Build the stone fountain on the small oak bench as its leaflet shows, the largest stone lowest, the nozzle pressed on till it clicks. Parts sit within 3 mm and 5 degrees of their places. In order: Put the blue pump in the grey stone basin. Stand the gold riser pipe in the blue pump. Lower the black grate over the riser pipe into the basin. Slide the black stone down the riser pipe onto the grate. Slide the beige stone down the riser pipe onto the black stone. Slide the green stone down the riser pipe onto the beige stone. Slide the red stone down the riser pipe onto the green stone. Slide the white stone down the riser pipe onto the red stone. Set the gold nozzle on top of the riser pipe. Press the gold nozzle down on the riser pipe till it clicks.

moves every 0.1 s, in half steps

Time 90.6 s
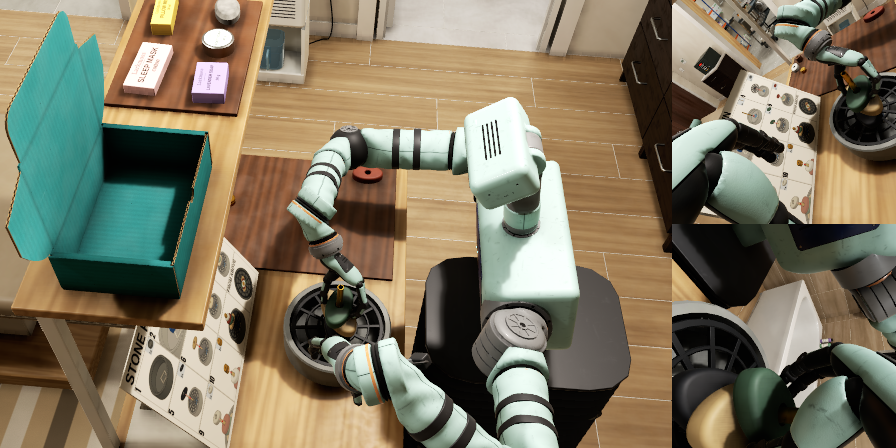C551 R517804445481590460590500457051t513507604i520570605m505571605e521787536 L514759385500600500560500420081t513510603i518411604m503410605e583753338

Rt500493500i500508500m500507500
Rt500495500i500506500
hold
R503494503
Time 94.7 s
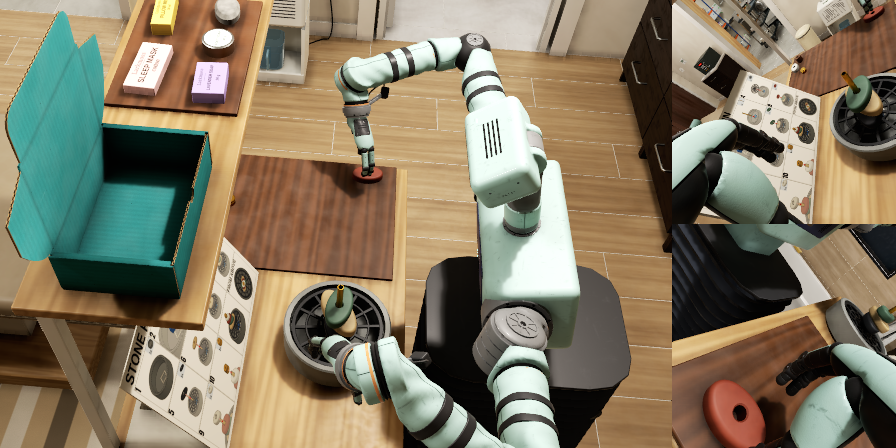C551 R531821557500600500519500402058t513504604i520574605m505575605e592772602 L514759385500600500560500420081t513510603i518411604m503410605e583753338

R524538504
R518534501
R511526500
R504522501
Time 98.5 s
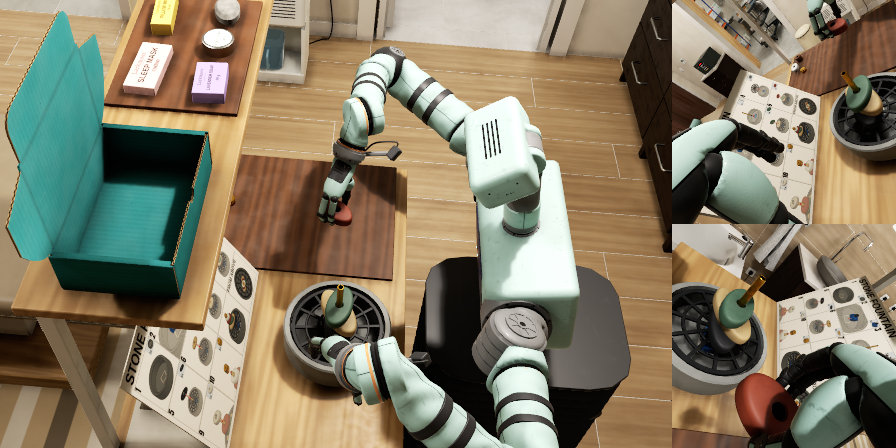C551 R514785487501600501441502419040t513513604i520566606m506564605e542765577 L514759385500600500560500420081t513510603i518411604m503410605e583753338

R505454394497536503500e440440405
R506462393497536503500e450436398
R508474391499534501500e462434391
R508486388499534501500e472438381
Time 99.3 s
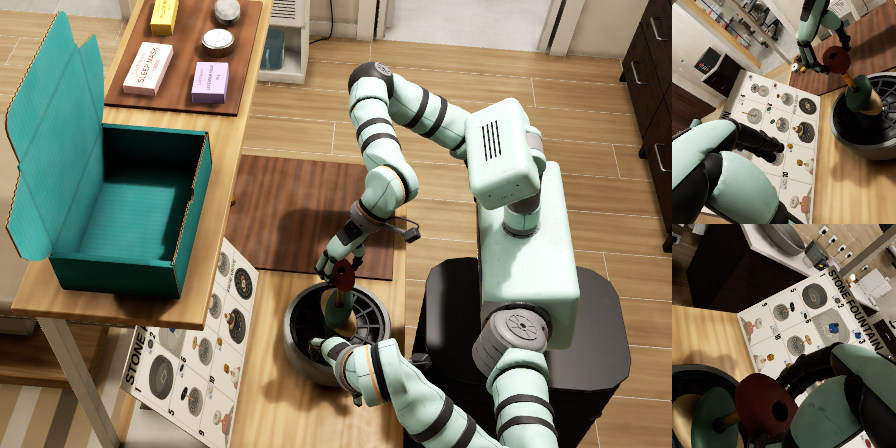C551 R516780446500600501413501451040t513513604i520566606m506565605e530741534 L514759384500600500560500420081t513510603i518411604m503410605e583753338

R501518482
R503506494499502501500
hold
hold
hold
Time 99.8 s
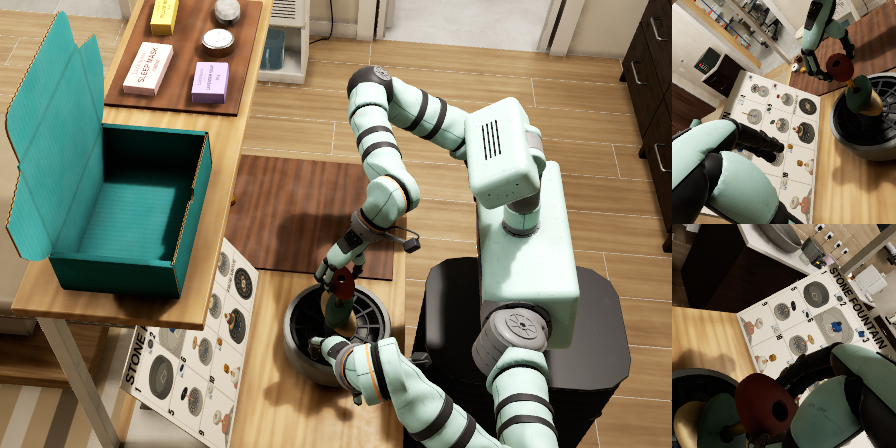C551 R516782444500600500412500453040t513513604i520566606m506564605e529741530 L514759385500600500560500420081t513510603i518411604m503410605e583753338

Rt500511498
hold
R501496504
hold
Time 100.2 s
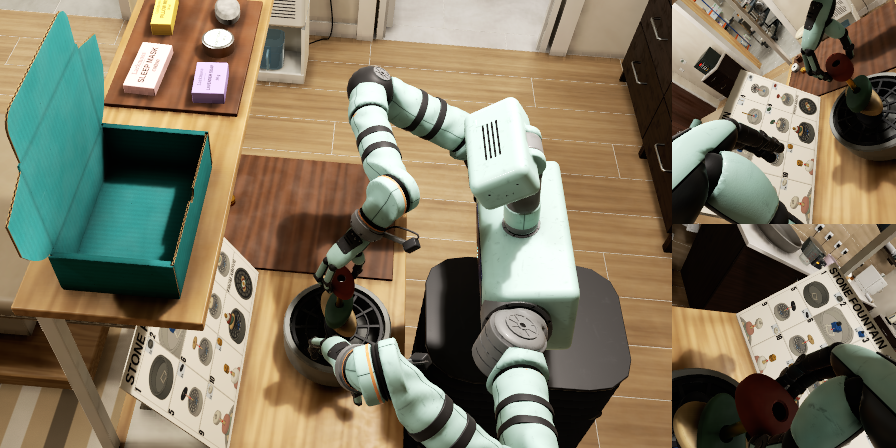C551 R516782445500600500412500453040t513513604i520566606m506564605e529741530 L514759385500600500560500420081t513510603i518411604m503410605e583753338

hold
hold
R503506503497504500500
R503514503494506500500
R503516503
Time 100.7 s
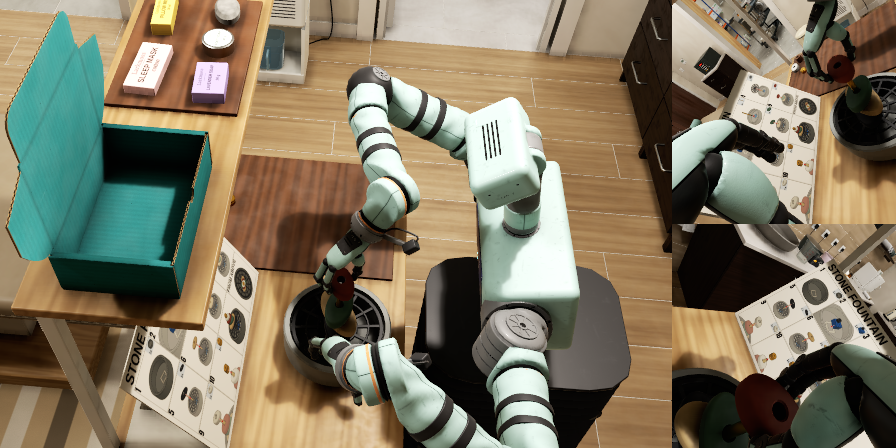C551 R516784445500600498411499455040t513513604i520566606m506565605e529742531 L514759385500600500560500420081t513510603i518411604m503410605e583753338

R503518503
R504524501
R504532501
R501542501
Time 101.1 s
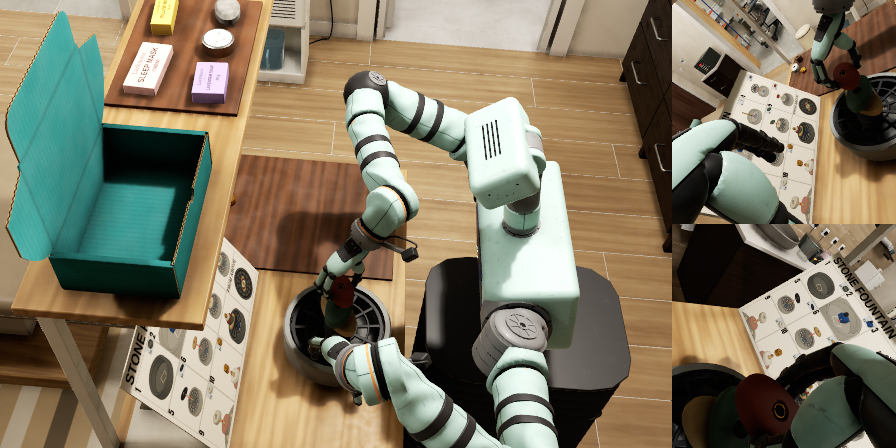C551 R516790445500600498410499455040t513513604i520566606m506565605e527745531 L514759385500600500560500420081t513510603i518411604m503410605e583753338

R501548501
R503538503
R503522503
R504508501
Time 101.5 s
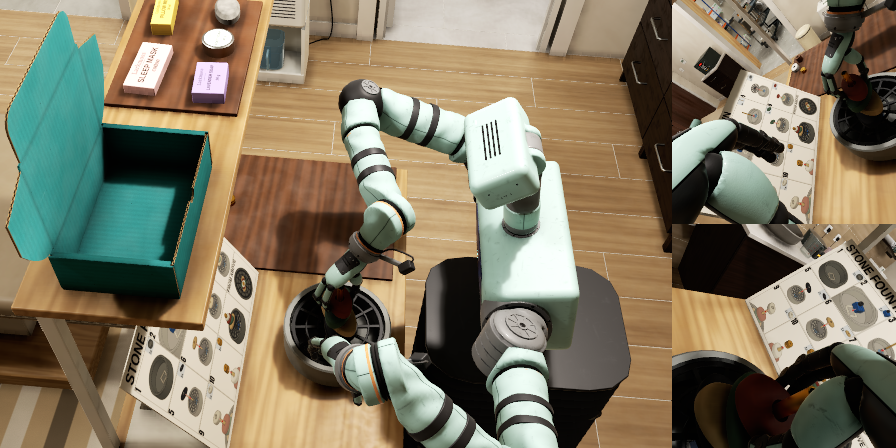C551 R516799445500600498410499455040t513513604i520566606m506565605e525750530 L514759385500600500560500420081t513510603i518411604m503410605e583753338

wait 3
Rt501508499i500496499m500496499
Rt500503500i500499500m500499500
Rt500499500i500501500m500501500
Rt500499500i500501500m500501500
Rt500498500i500502500m500502500
Rt500498500i500503500m500503500
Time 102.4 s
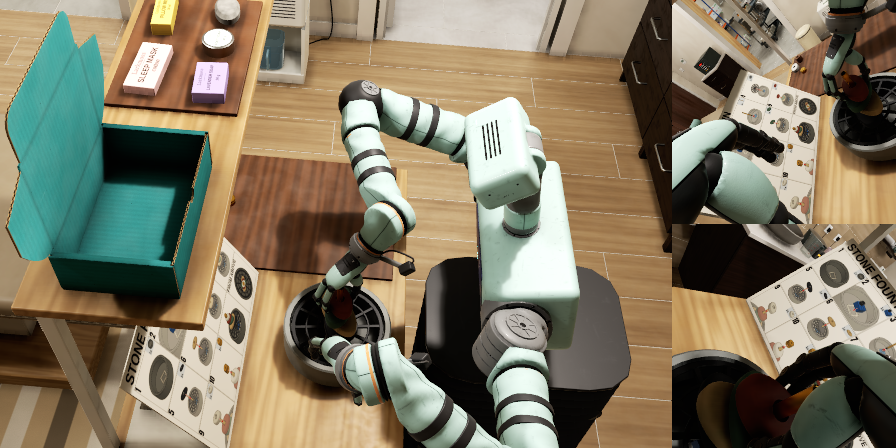C551 R516799445500600498410499455044t512510604i521568606m506567605e525750530 L514759385500600500560500420081t513510603i518411604m503410605e583753338

Rt500494500i500506500m500506500
Rt500494500i500506500m500507500
hold
hold
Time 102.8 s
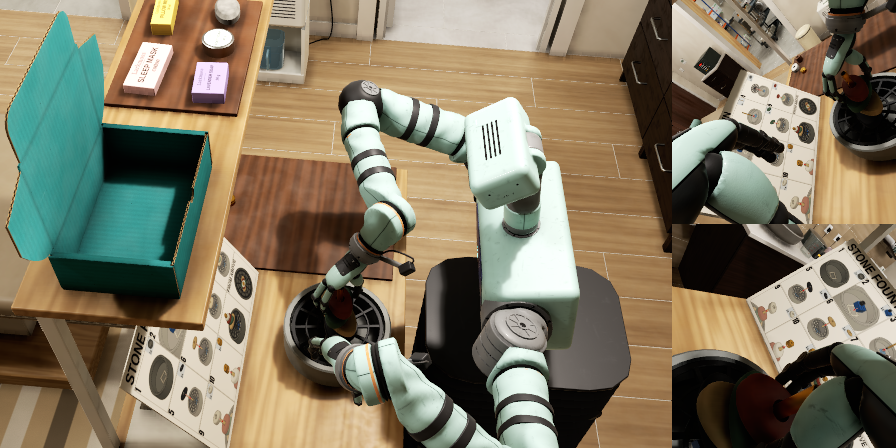C551 R516799445500600498410499455056t512505604i521574606m506573605e525750530 L514759385500600500560500420081t513510603i518411604m503410605e583753338

R501494504
R500478506
R496458513i499500500
R484446538e508492540
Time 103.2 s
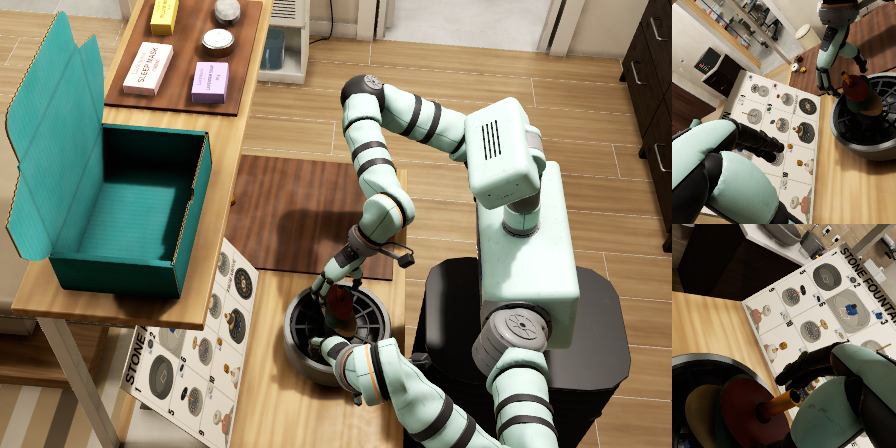C551 R515793447500600498411499455057t512504604i520574606m506574605e526748532 L514759384500600500560500420081t513510603i518411604m503410605e583753338

R471444565t500503500i500498500m500498500
R459464583499502499500t501505501i500499500
R449488590500502500500t501509500i500497500m500496499
R443508590t500501500i500501500m500499500
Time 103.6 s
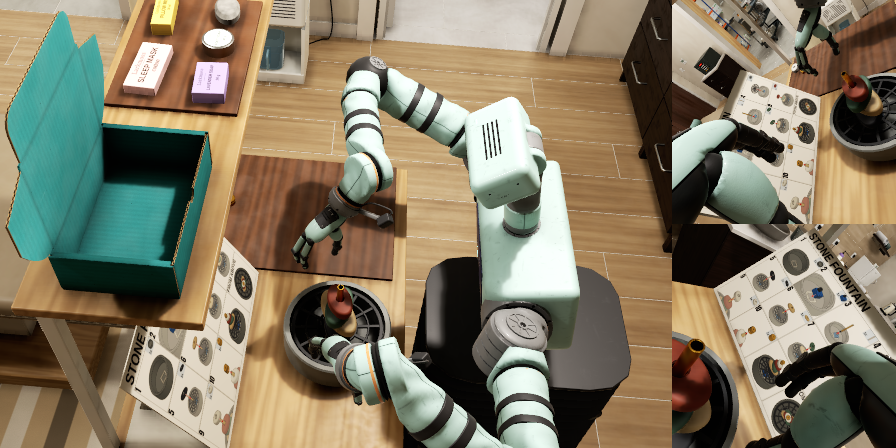C551 R505788464500600497410499456049t513510605i520572606m506571605e529750549 L514759385500600500560500420081t513510603i518411604m503410605e583753338

R439518589503502500500i500499500
R437522587
R439522586501502501500
R440524587
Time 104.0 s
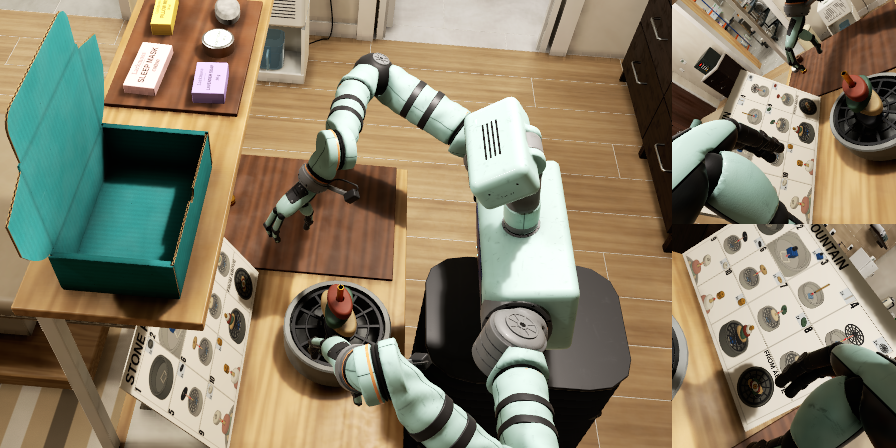C551 R490793483500600498410499457052t513508604i520572606m506572605e533759564 L514759385500600500560500420081t513510603i518411604m503410605e583753338

R439524589501504501500
R439524589
R439524589
R439522589501502501500
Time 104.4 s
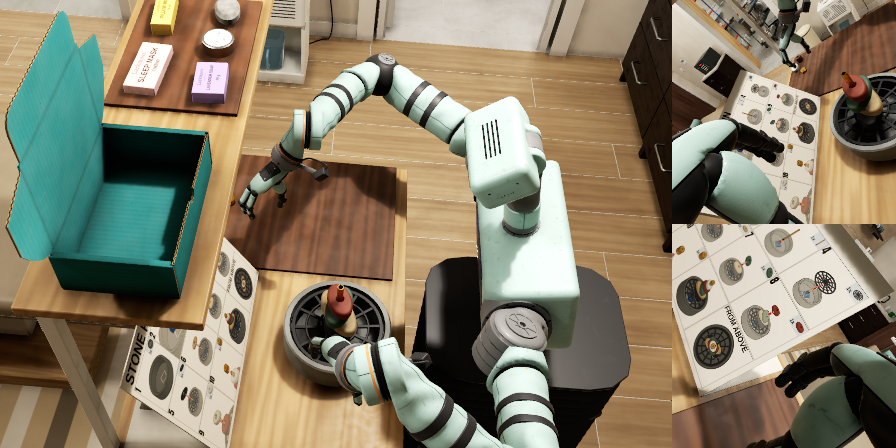C551 R476799502500600498409500458052t513507604i520572606m506572605e538767573 L514759385500600500560500420081t513510603i518411604m503410605e583753338

R440522587
R440524587501502501500
R439524586501504501500
R439522586
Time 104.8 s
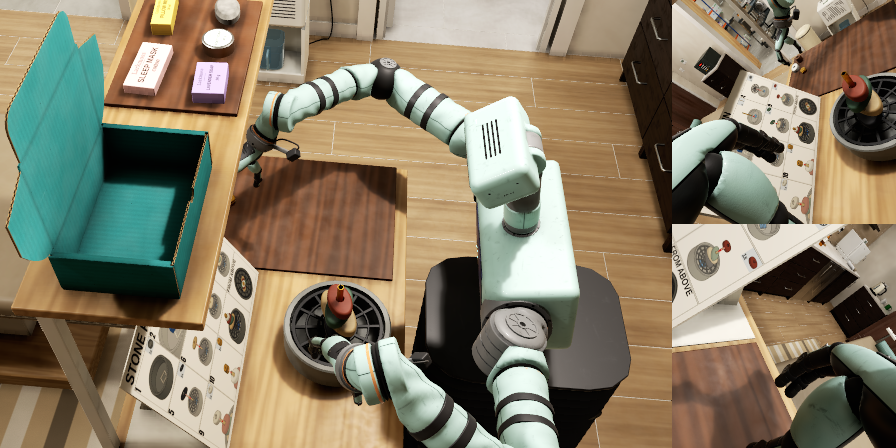C551 R461805521500600499408500460052t513507604i520572606m506572605e540773577 L514759385500600500560500420081t513510603i518411604m503410605e583753338

R439522586501502501500
R439524586501502501500
R439526586
R442530583501502501500
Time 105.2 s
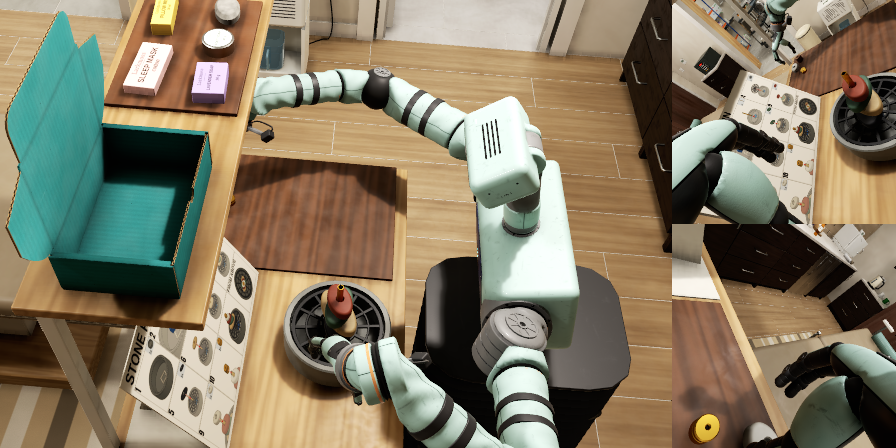C551 R447811540501600499408500461052t513507604i520572606m506572605e537778574 L514759385500600500560500420081t513510603i518411604m503410605e583753338

R446532576501504501500
R457528559
R473520538
R487508518
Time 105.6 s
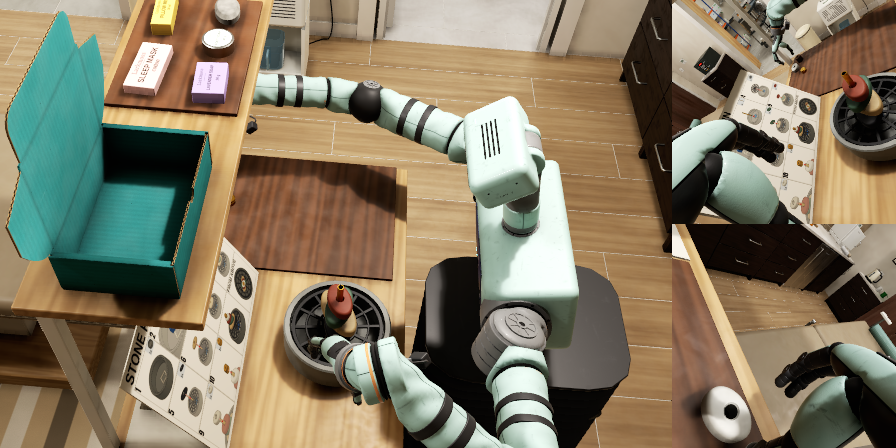C551 R438818552501600499407500462052t513507604i520572606m506572605e532781567 L514759385500600500560500420081t513510603i518411604m503410605e583753338

R497498503
hold
hold
hold
hold
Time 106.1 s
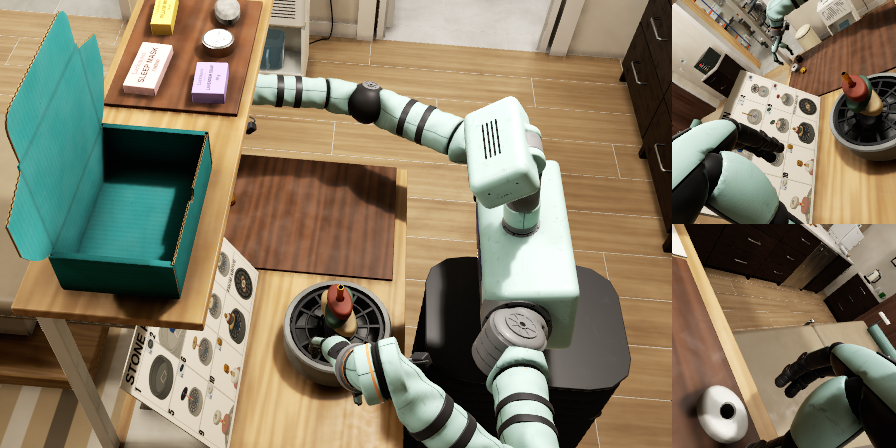C551 R438817552500600500407500462052t513507604i520572606m506572605e532781566 L514759385500600500560500420081t513510603i518411604m503410605e583753338

hold
R506496497
hold
hold
hold
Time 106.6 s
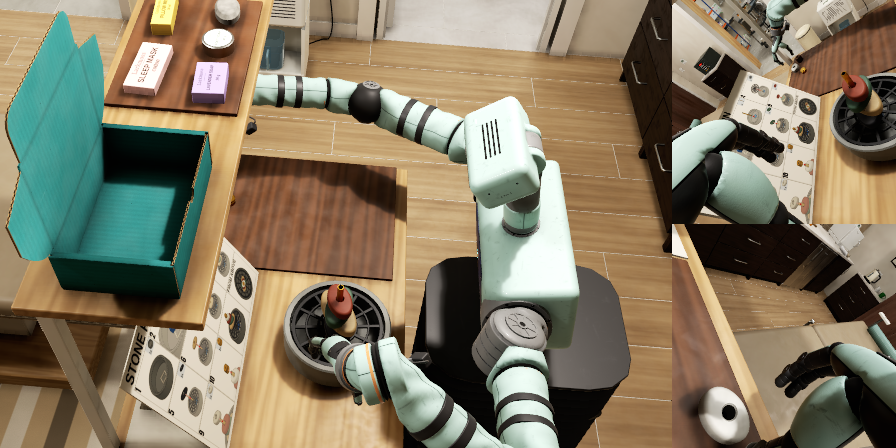C551 R438817552500600500407500462052t513507604i520572606m506572605e532781566 L514759385500600500560500420081t513510603i518411604m503410605e583753338

R504510493
R509524486
R510534482
R510538482
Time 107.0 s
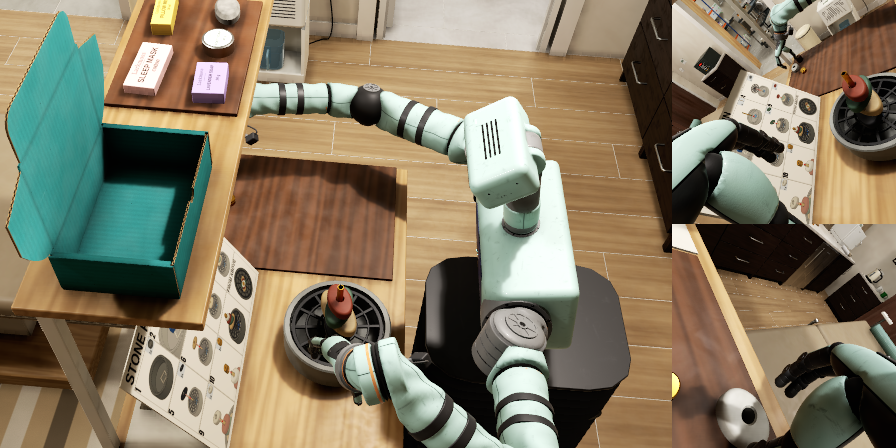C551 R439824548500600500407500462052t513507604i520572606m506572605e533784567 L514759385500600500560500420081t513510603i518411604m503410605e583753338

R509532486
R507526493
R504522499
R504520501
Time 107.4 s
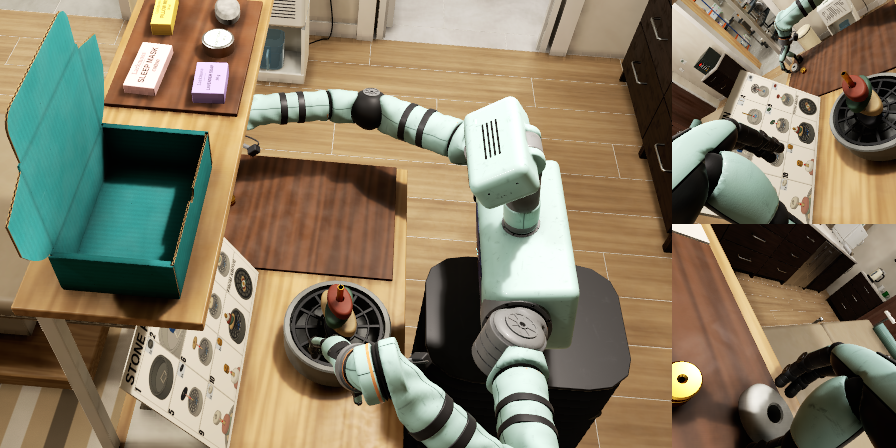C551 R440830547500600500407500462052t513507604i520572606m506572605e533788568 L514759385500600500560500420081t513510603i518411604m503410605e583753338

R503510500
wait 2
Rt500503500i500498500m500497500
Rt500505500i500496500m500495500
Rt500505500m500495500
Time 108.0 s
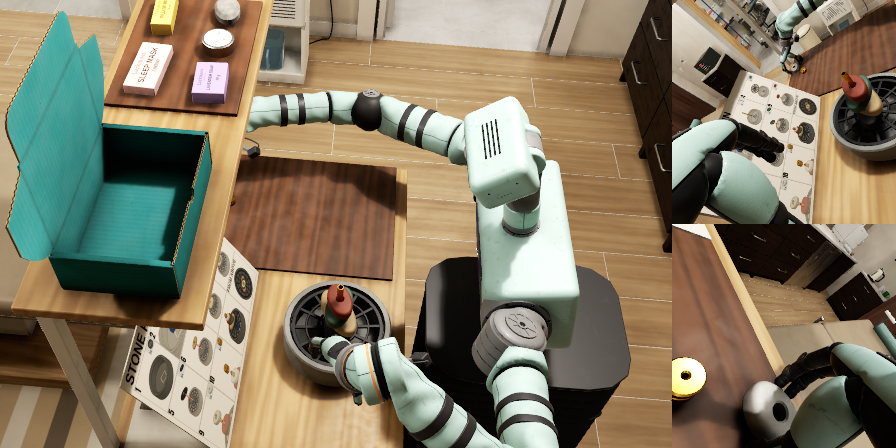C551 R440831547500600500407500462048t513509604i520570606m506570605e534789568 L514759385500600500560500420081t513510603i518411604m503410605e583753338

Rt500505500i500496500m500495500
Rt500504500i500495500m500495500
Rt500504500i500495500m500495500
Rt500504500i500495500m500495500
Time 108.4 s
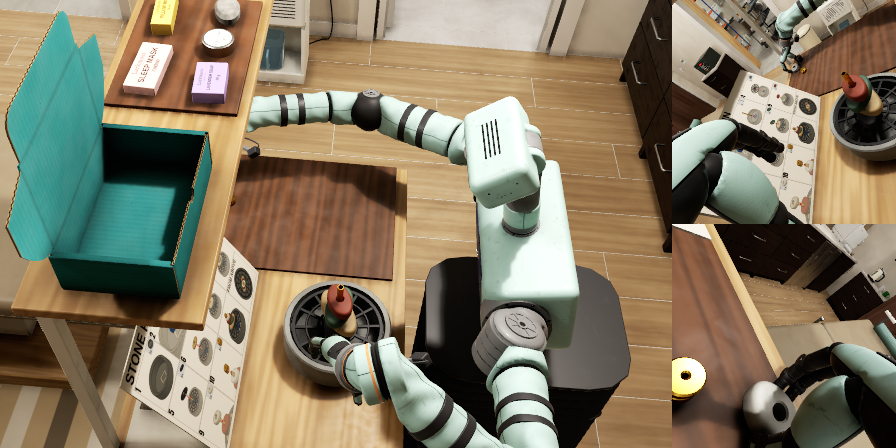C551 R440831547500600500407500462038t513514604i520565606m506563605e534789568 L514759385500600500560500420081t513510603i518411604m503410605e583753338

Rt500499500i500494500m500495500
Rt500501500i500498500m500499500
Rt500506499i500497499m500498499
Rt501512498i499497499m500497498
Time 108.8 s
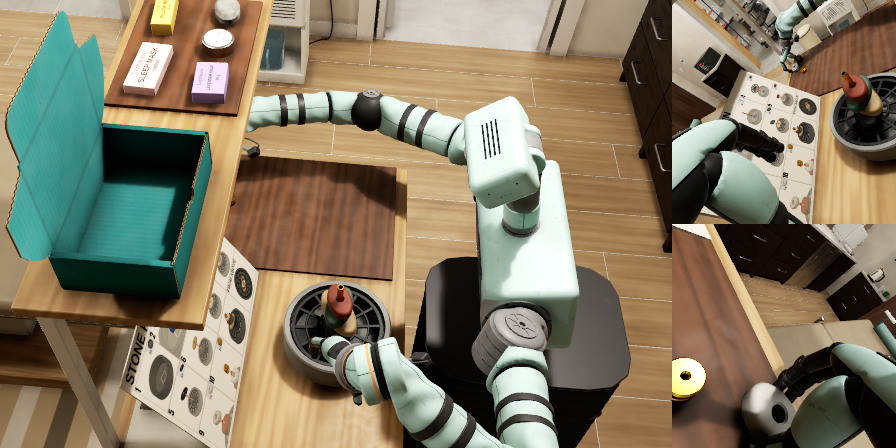C551 R440831547500600500407500462036t512513605i520562606m506561606e533789568 L514759385500600500560500420081t513510603i518411604m503410605e583753338

Rt501513498i499496499m500496498
R503494500t501512498i499494499m499495499
R503476500m499494499
R503452500
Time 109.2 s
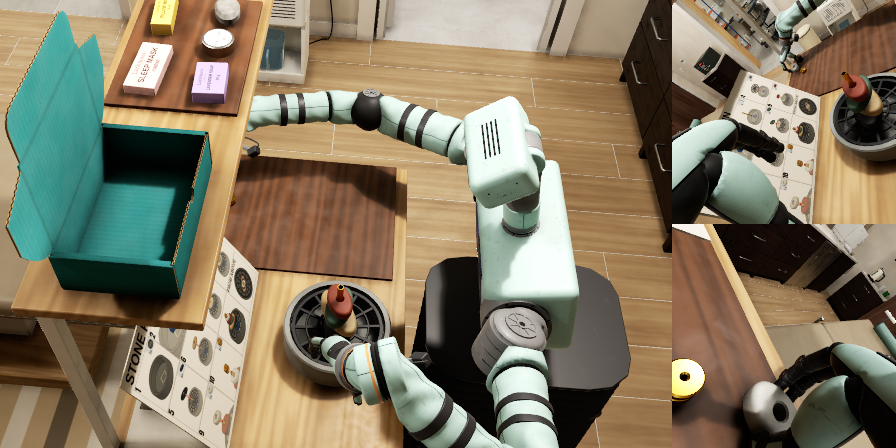C551 R440829547500600500407500462034t513515604i520563605m505561605e533788568 L514759385500600500560500420081t513510603i518411604m503410605e583753338

R509426494
R516408485
R531408463
R545420444500498500500e513458518
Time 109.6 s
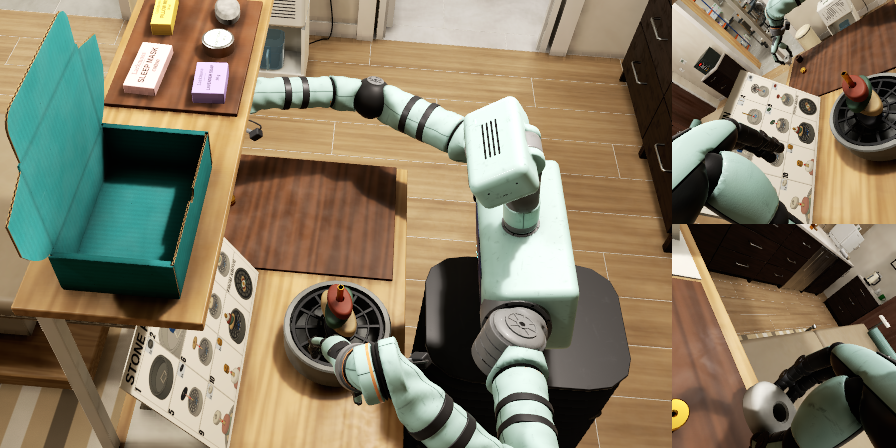C551 R443812543500600500407500463034t513515604i520562605m505561605e535780570 L514759385500600500560500420081t513510603i518411604m503410605e583753338

R555438428
R563454418500498500500
R564462414499496499500
R565464413
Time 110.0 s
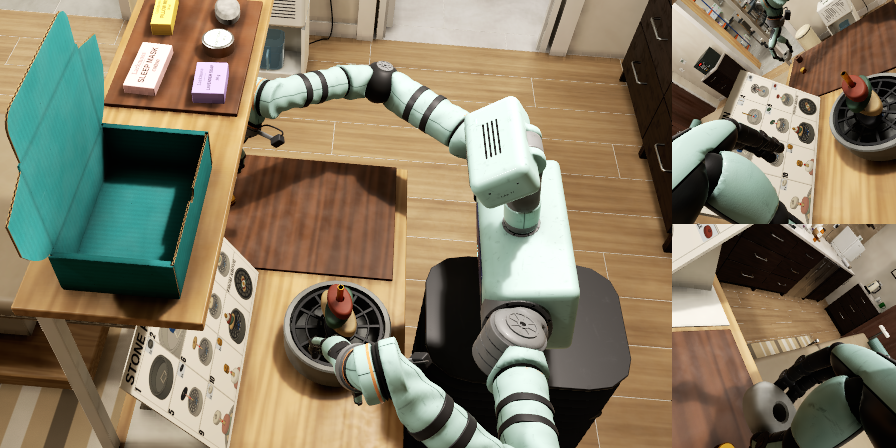C551 R456802526499600500408499461034t513515604i520562605m505561605e538773575 L514759385500600500560500420081t513510603i518411604m503410605e583753338

R565464413499496499500
R565464413
R565464413
R565464413500496497500
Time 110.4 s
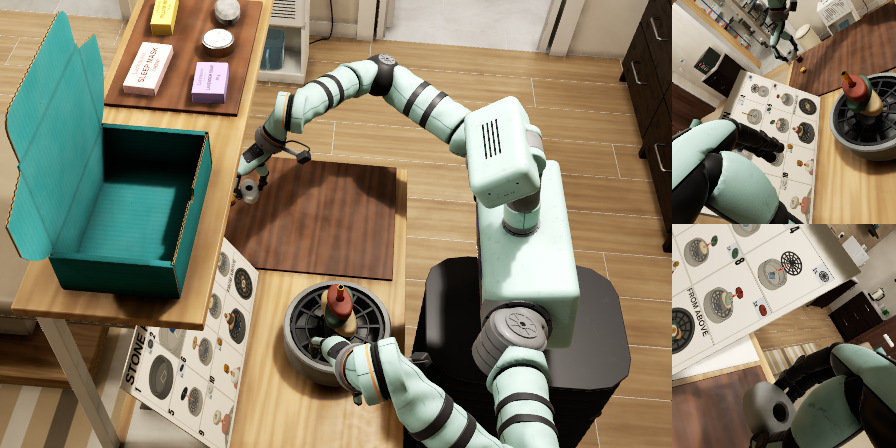C551 R470794507499600500409499459034t513515604i520562605m505561605e538767573 L514759385500600500560500420081t513510603i518411604m503410605e583753338

R565464413
R565464413499496499500
R565464413
R564464414500498500500
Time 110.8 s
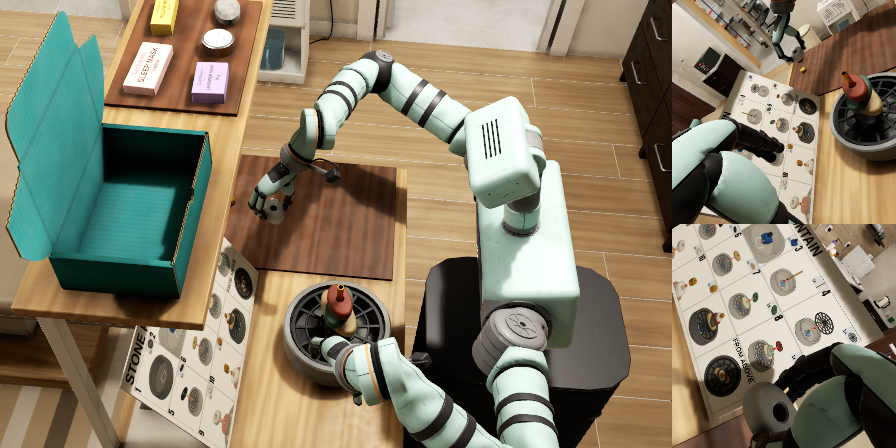C551 R484787488500600500410500457034t513515604i520562605m505561605e534759565 L514759385500600500560500420081t513510603i518411604m503410605e583753338

R565462415500498500500
R565464415499496499500
R567470414
R565476413500498500500
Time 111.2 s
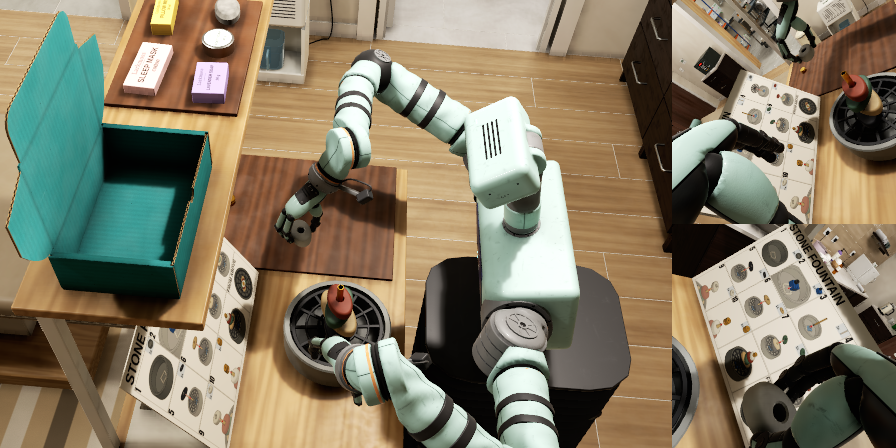C551 R499780468500600500410500456034t513515604i520562605m505561605e531748552 L514759385500600500560500420081t513510603i518411604m503410605e583753338

R565484413500496500500
R565492415
R557496430497498500500
R543500446497498500500
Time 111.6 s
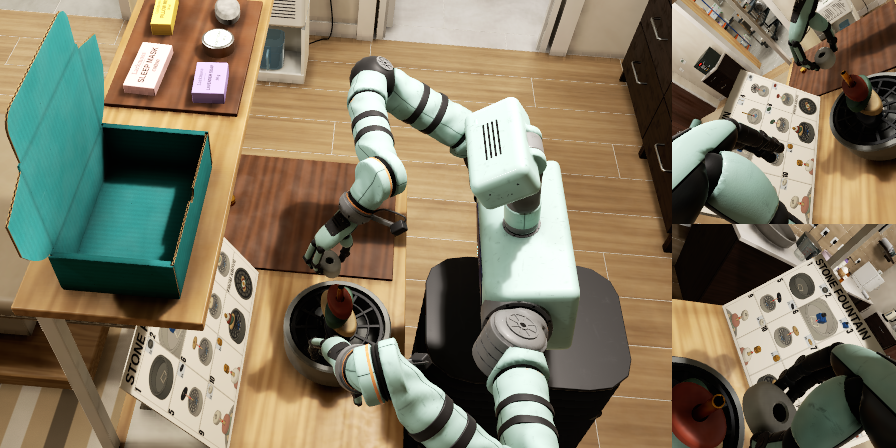C551 R512779450500600501411500454034t513515604i520562605m505561605e531740536 L514759384500600500560500420081t513510603i518411604m503410605e583753338

R530510465
R520518480
R510512493
hold
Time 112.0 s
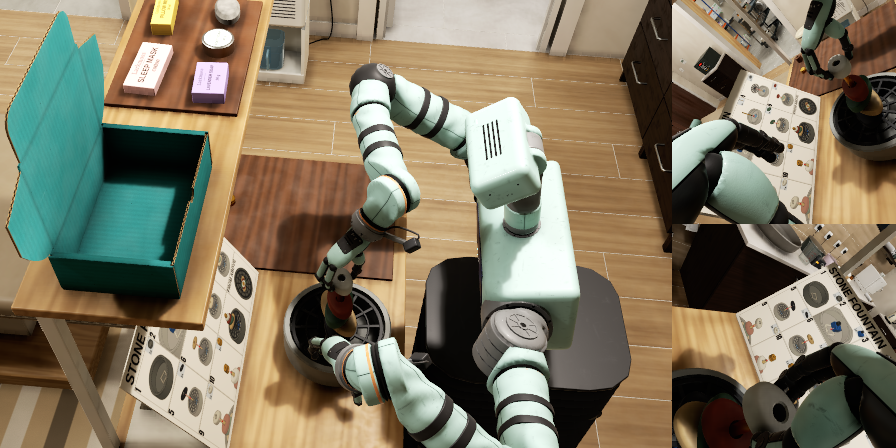C551 R516782444500600500411500453034t513515604i520562605m505561605e530740530 L514759385500600500560500420081t513510603i518411604m503410605e583753338

Rt500511498m501495498
hold
hold
hold
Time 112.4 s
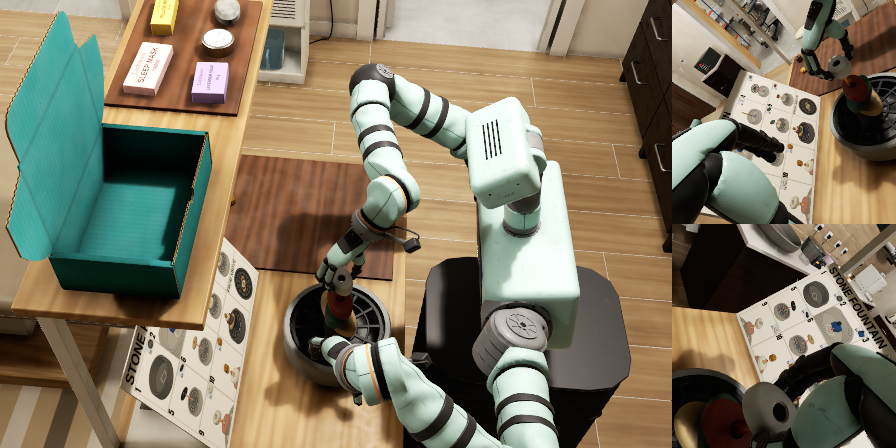C551 R516782444500600500412500453034t512515604i520562605m506561605e530740530 L514759385500600500560500420081t513510603i518411604m503410605e583753338

hold
R501496504
hold
hold
hold
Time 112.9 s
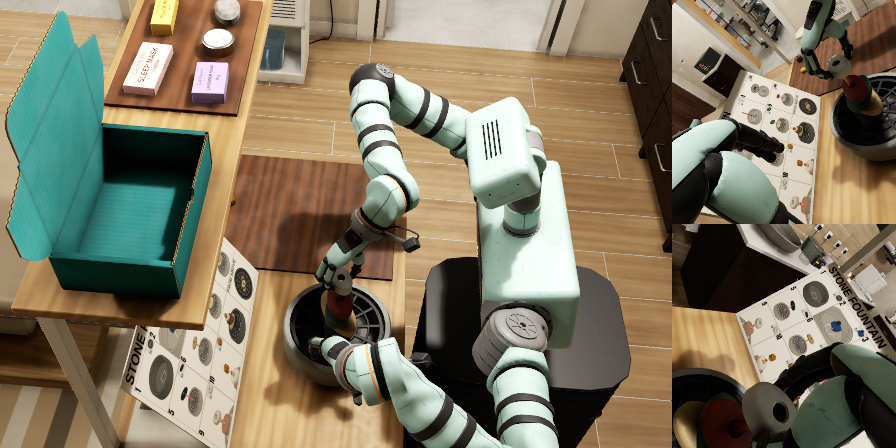C551 R516782445500600500412500453034t512515604i520562605m506561605e530740531 L514759385500600500560500420081t513510603i518411604m503410605e583753338

R501506501499500499500
R503514500497500497500
R503516500
R503516503
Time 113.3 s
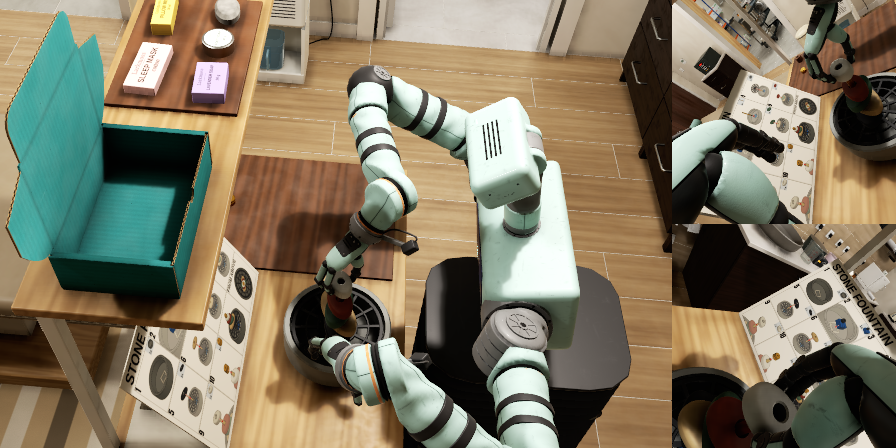C551 R516785444501600499412501453034t512515604i520562605m506561605e529742531 L514759385500600500560500420081t513510603i518411604m503410605e583753338

R503514503500508500500
R503510503500518500500
R503508503500528500500
R501508501500532500500
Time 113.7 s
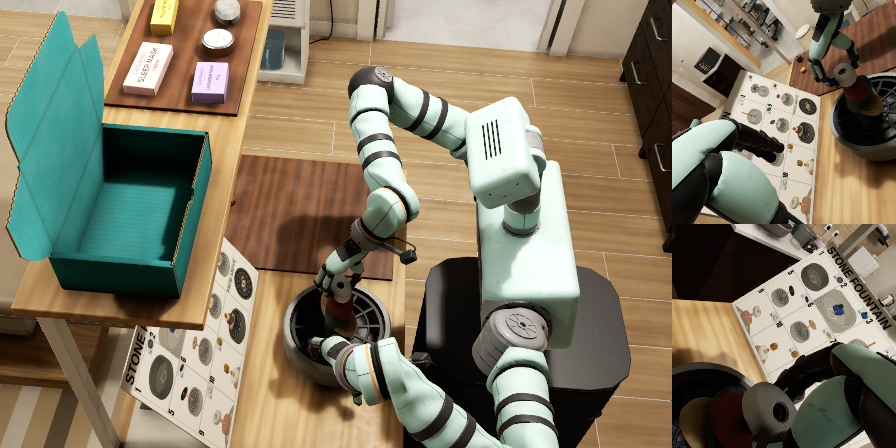C551 R516788445502600498406501465034t512515604i520562605m506561605e530739528 L514759385500600500560500420081t513510603i518411604m503410605e583753338

R501508501500532500500
R503508503500532500500
R503508503500532500500
R501508501500530503500
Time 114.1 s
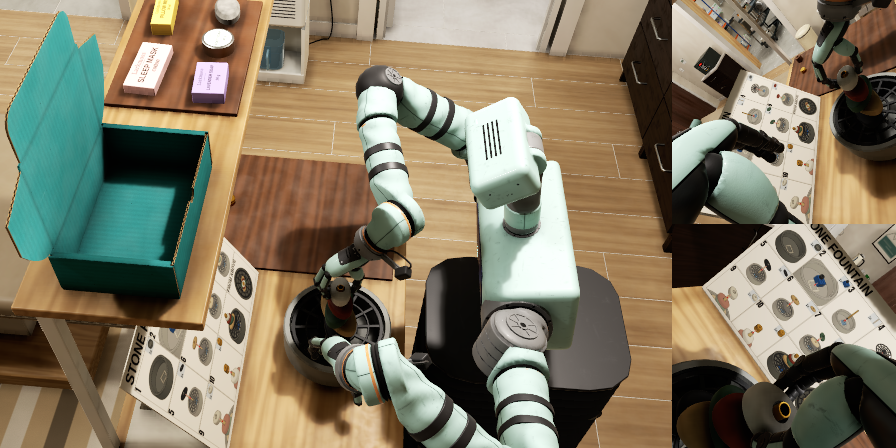C551 R516791445502600498401501489034t512515604i520562605m506561605e533734522 L514759385500600500560500420081t513510603i518411604m503410605e583753338

R501510501499520501500e503498477
R504512501500508500500t502511498m499495499
R503508503
hold
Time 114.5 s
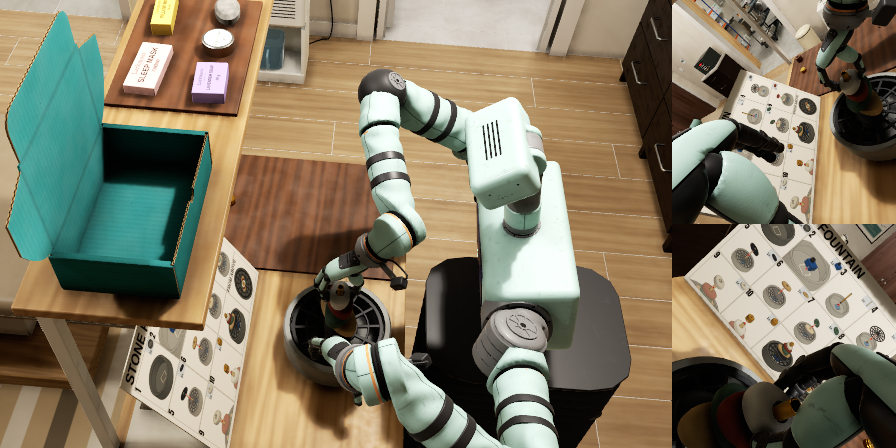C551 R516794444501600498400501498034t513515604i520562605m505561605e534733519 L514759385500600500560500420081t513510603i518411604m503410605e583753338

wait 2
R503498503t500506499i500497499m500497499
Rt500499500i501500500m500499500
Ri500501500m500501500
Rt500499500i500502500m500502500
Rt500498500i499503500m500503500
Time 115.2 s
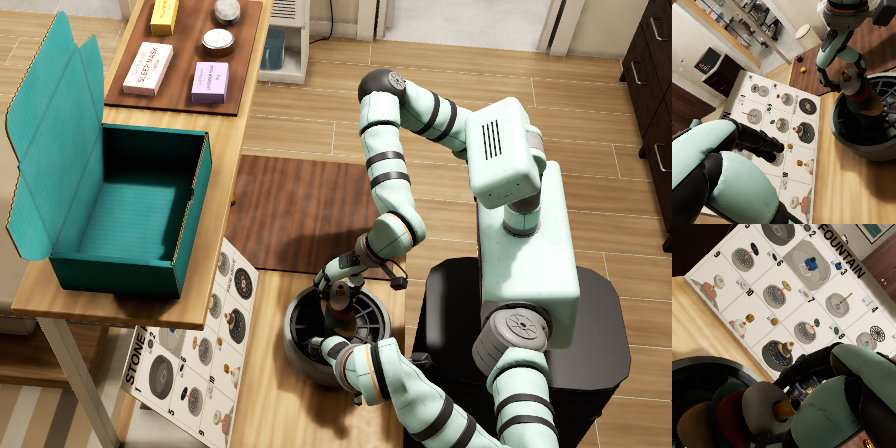C551 R516794445501600498400501498037t513513604i520564605m505563605e534734519 L514759385500600500560500420081t513510603i518411604m503410605e583753338

Rt500497500i500503500m500503500
Rt500493500i500507500m500508500
Rt500495500
Ri500504500
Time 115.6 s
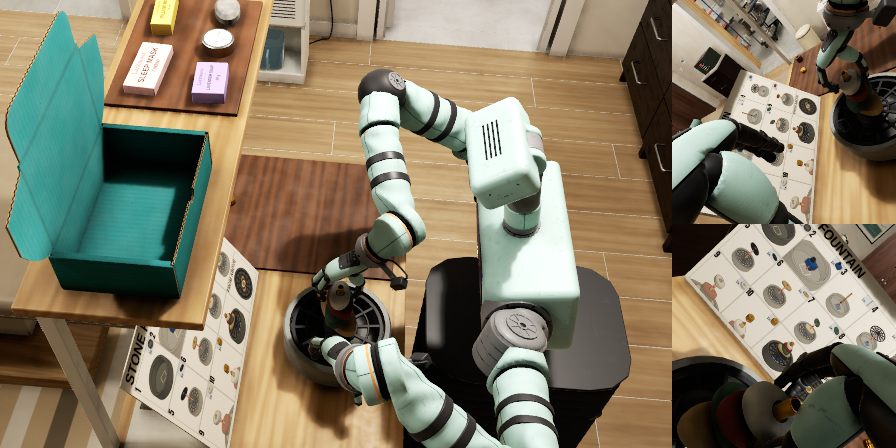C551 R516794445501600498400501498050t512508604i520570605m505570605e534734519 L514759385500600500560500420081t513510603i518411604m503410605e583753338

hold
hold
hold
R503486503
R503466503
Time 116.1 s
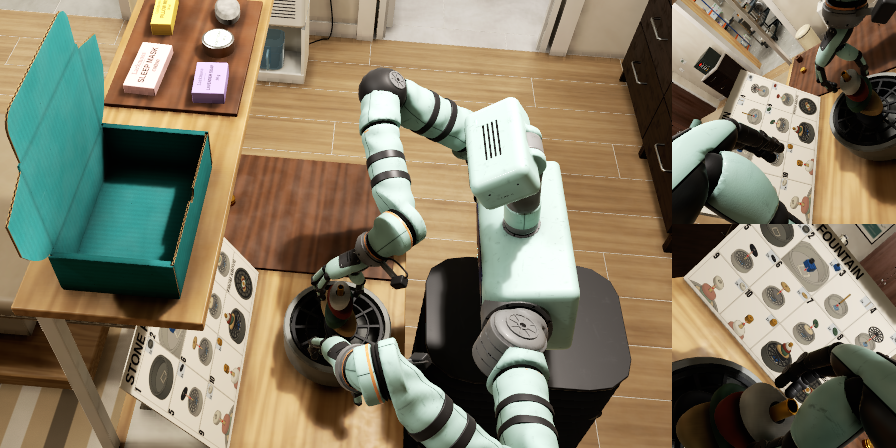C551 R516792445501600498400501498051t512508604i520571605m505571605e534733519 L514759385500600500560500420081t513510603i518411604m503410605e583753338

R496446513
R484432530
R471444554500502500500
R456478578500506500500
